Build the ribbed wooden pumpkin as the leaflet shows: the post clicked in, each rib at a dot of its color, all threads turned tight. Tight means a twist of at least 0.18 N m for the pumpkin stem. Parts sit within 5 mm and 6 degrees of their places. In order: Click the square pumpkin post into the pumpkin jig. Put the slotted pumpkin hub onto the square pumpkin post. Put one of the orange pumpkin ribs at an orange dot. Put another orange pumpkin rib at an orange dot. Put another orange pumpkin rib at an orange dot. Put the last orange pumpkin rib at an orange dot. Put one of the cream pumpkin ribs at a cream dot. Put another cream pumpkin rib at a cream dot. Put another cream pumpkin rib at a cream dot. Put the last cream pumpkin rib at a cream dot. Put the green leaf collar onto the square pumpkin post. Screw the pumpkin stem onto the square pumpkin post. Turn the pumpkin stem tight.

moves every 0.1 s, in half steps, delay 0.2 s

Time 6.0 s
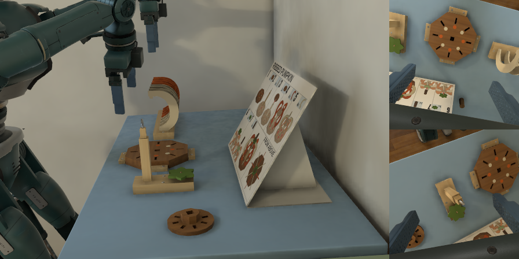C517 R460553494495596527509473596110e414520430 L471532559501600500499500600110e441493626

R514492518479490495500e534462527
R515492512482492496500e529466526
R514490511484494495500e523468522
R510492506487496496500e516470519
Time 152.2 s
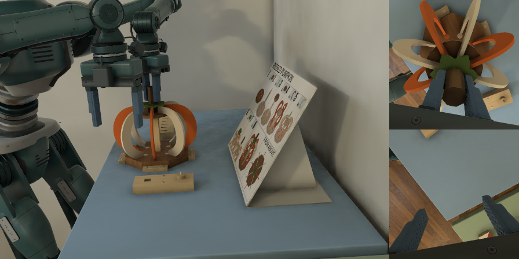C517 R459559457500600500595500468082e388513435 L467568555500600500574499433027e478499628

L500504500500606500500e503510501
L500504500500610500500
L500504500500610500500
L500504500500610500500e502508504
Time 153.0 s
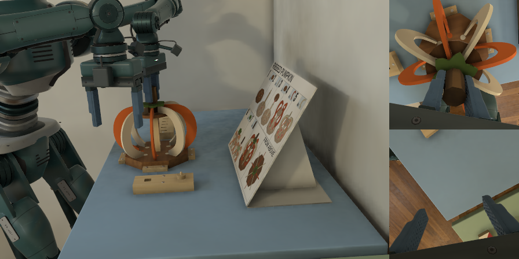C517 R459560457500600500595500468082e388513435 L467568555501600500438500422027e479503629

L500504500501610502500e501506497
L500504500500610500500
L500504500500610500500
L500504500501610502500
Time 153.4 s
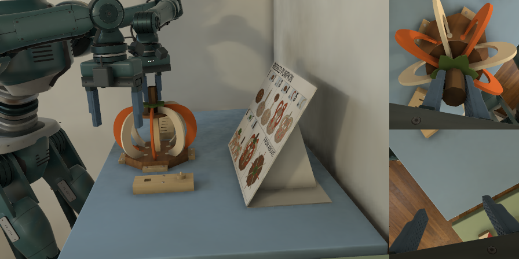C517 R459559457500600500595500468082e388513435 L467568555501600500401501489027e479505629

L499504498501610502500
L499504498500610500500e501504497
L500504500500610500500
L500504500501610502500
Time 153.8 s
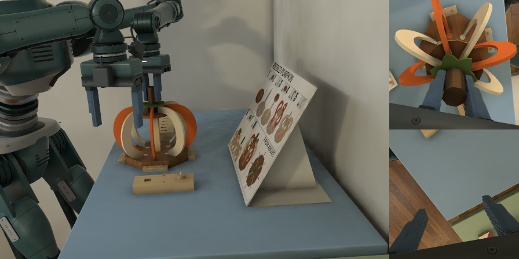C517 R459559457500600500595500468082e388513435 L467568555501600499423501563027e480507629

L500504500501610502500
L498504501500610500500
L498504501500610500500e500502500
L500504500501610502500
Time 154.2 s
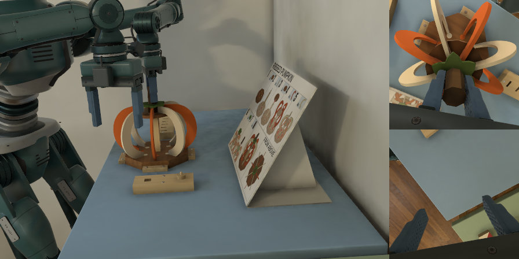C517 R459559457500600500595500468082e388513435 L467568555500600499491501600027e480509630

L500504500500610500500
L498504501500610500500
L498502501500610500500
L500502500502608499500e501502497
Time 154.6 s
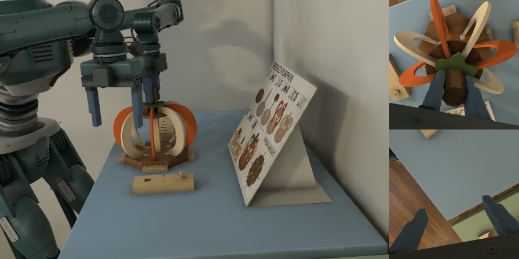C517 R459559457500600500595500468082e388513435 L467569555500600499557500582027e480509630

L500502500500590500500
L500502500500566500500
L500502500500536500500
L500502500500514500500
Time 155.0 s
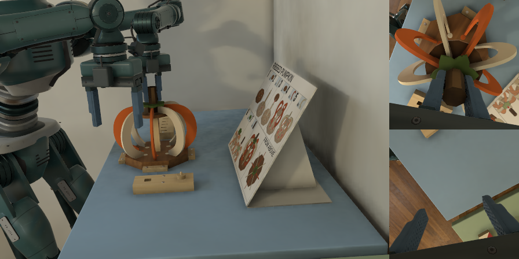C517 R459559457500600500595500468082e388513435 L467569555500600499598500522027e480510630

hold
hold
L500502500500498500510
hold
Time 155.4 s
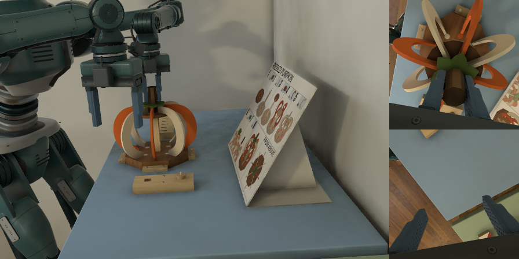C517 R459559457500600500595500468082e388513435 L467569555500600499599500515027e480511629

hold
hold
hold
L500498500500486500500
L500498500500468500500
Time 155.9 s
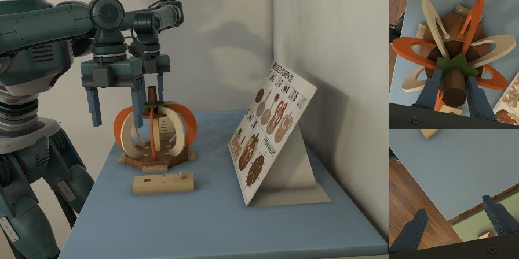C517 R459559457500600500595500468082e388513435 L467569555500600499599500516037e480511629

L500498500500438500500
L500498500500410500500e499492498
L500500500500394500500
L500500500500392500500
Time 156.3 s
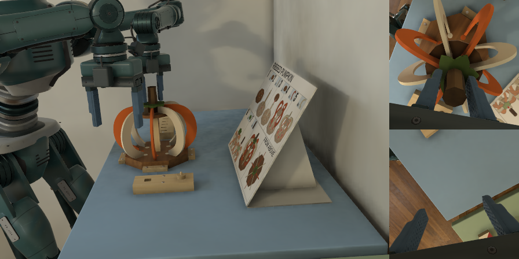C517 R459559457500600500595500468082e388513435 L467569555500600499588500547037e480510629

L500500500500392500500e499494498
L500500500500392500500
L500500500500390500500
L500500500500390500500e498488496
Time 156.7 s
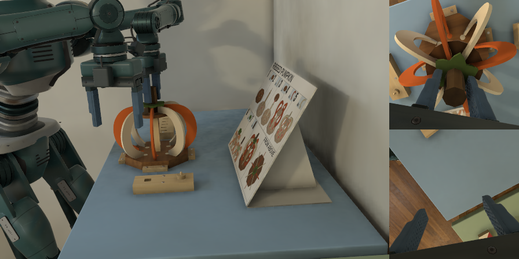C517 R459560457500600500595500468082e388513435 L467568555500600499529500596037e480509629

L500500500500392500500
L500500500500392500500
L501500502500392500500
L501500502500392500500
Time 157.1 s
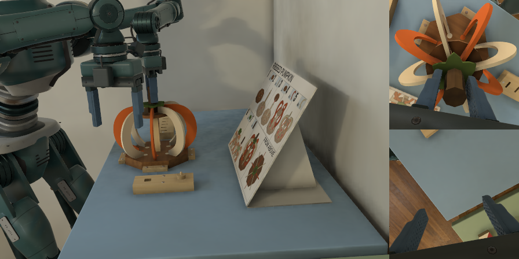C517 R459559457500600500595500468082e388513435 L467568555500600500452500588037e480507629

L500500500500392500500e498490496
L500500500500392500500
L499500498500392500500
L498500501500390500500
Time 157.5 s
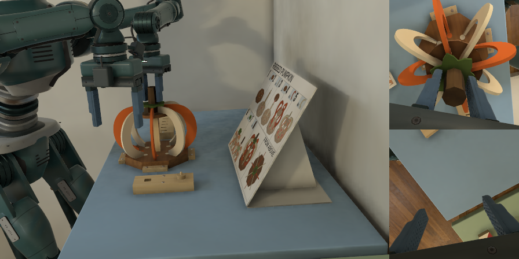C517 R459559457500600500595500468082e388513435 L467568555500600500404500527037e479505629

L500500500502392499500e499488498
L500500500502392499500
L500500500500392500500
L500500500499392498500
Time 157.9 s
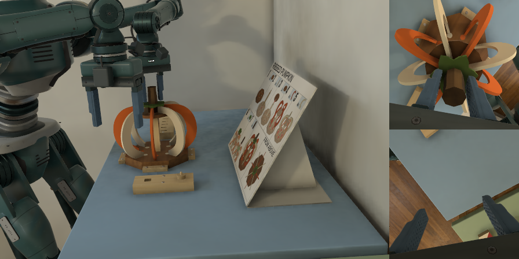C517 R459559457500600500595500468082e388513435 L467568555500600500413500450037e479504629

L500500500499392498500e497486499
L500500500500392500500
L500500500500392500500
L500500500500392500500
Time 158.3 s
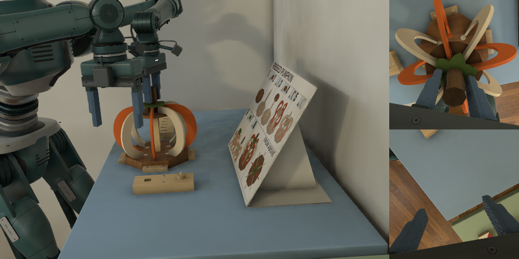C517 R459559457500600500595500468082e388513435 L467568555501600500474500403037e479502629

L500500500500392500500e496484497
L500500500500394500500
L500500500500410500500
L500500500500434500500
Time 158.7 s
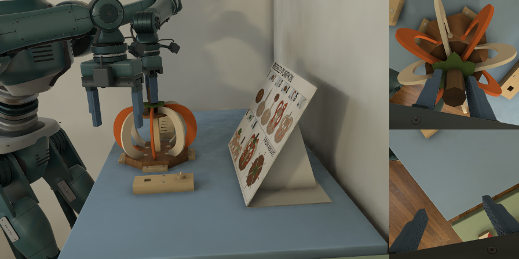C517 R459560457500600500595500468082e388513435 L467568555500600500551499414037e478499628

L500500500500464500500
L500500500500486500500
hold
hold
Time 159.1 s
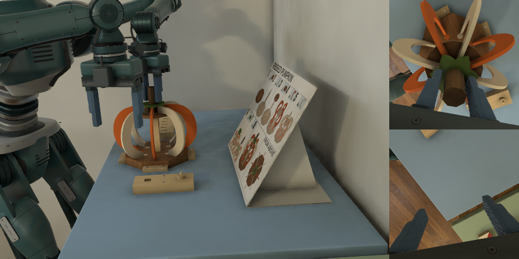C517 R459559457500600500595500468082e388513435 L467569555500600499581499441037e478498628

L500500500500502500464
hold
hold
hold
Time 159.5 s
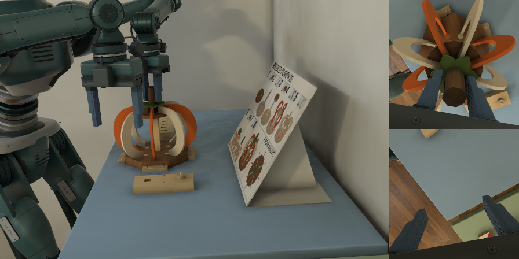C517 R459559457500600500595500468082e388513435 L467569555500600499581499441028e478498628

hold
L500502500500514500500
L500504500500532500500
L500504500500558500500
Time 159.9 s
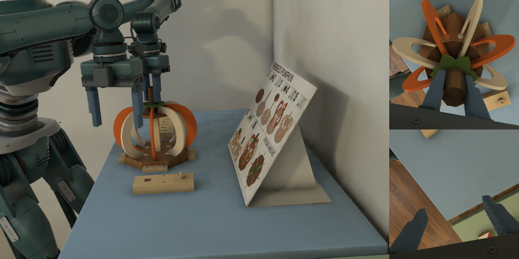C517 R459559457500600500595500468082e388513435 L467569555500600499580499440027e478498628

L500504500500582500500
L500504500500594500500
L500504500500596500500e501506497
L500504500500598500500
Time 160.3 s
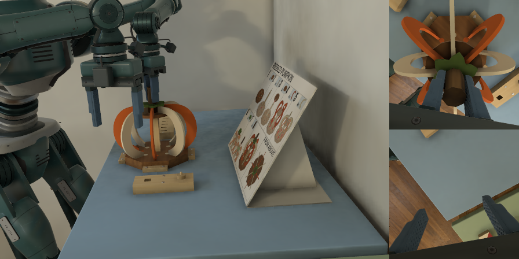C517 R459559457500600500595500468082e388513435 L467569555500600500537499407027e479501629

L500504500500598500500
L500504500500598500500
L500504500500598500500
L500504500500598500500
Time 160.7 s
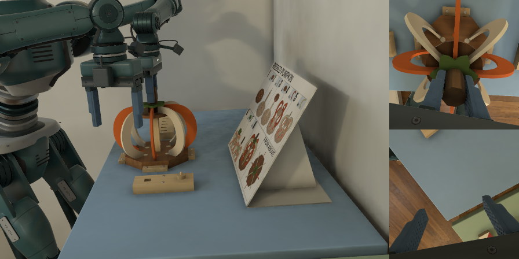C517 R459559457500600500595500468082e388513435 L467569555500600500468500405027e479502629

L500504500500598500500e501504502
L500504500500598500500
L500504500500596500500
L500504500500580500500
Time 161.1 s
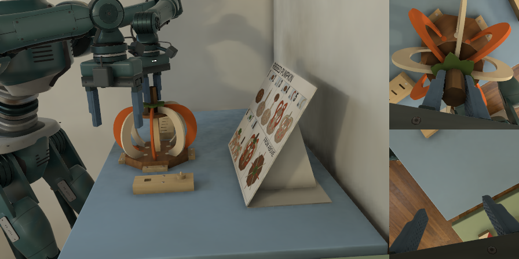C517 R459559457500600500595500468082e388513435 L467569555500600500414500449027e479504629

L500504500500562500500
L500504500500554500500
L500504500500550500500
L500504500500550500500
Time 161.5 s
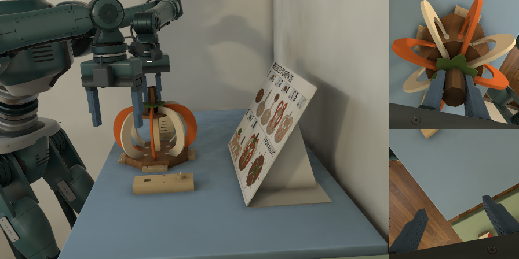C517 R459559457500600500595500468082e388513435 L467569555500600499400500496027e479505629

L500504500500548500500
L500504500500548500500e500498500
L500504500500550500500
L500504500500550500500
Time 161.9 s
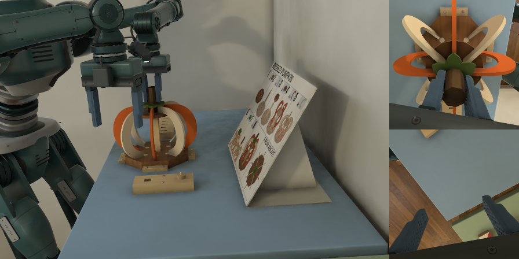C517 R459559457500600500595500468082e388513435 L467569555500600499404501530027e480506629

L500504500500548500500
L500504500500538500500
L500504500500526500500
L500504500500520500500
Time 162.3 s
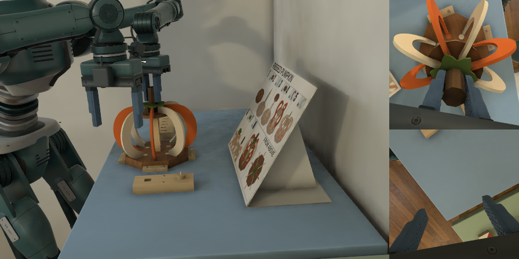C517 R459559457500600500595500468082e388513435 L467569555500600499419501558027e480506629

L500504500500518500500
L500504500500518500500
L500504500500518500500
L500504500500518500500
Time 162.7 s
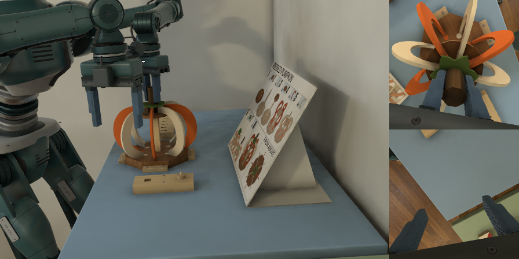C517 R459559457500600500595500468082e388513435 L467569555500600499425501567027e480507629

L500504500500516500500
L500504500500516500500
L500504500500518500500
L500504500500518500500
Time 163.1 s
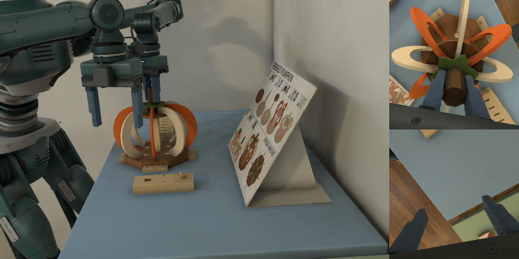C517 R459559457500600500595500468082e388513435 L467569555500600499434501575027e480507629

L500504500500518500500
hold
L500504500500506500500
hold
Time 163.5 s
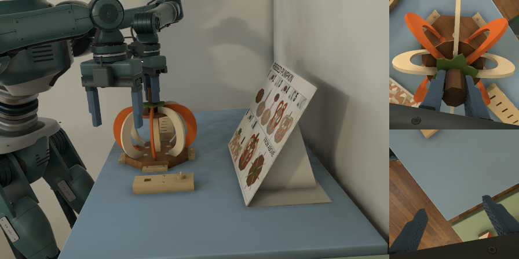C517 R459559457500600500595500468082e388513435 L467569555500600499442501582027e480507629

hold
L500504500500518500500
L500504500500532500500
L500504500500530500500
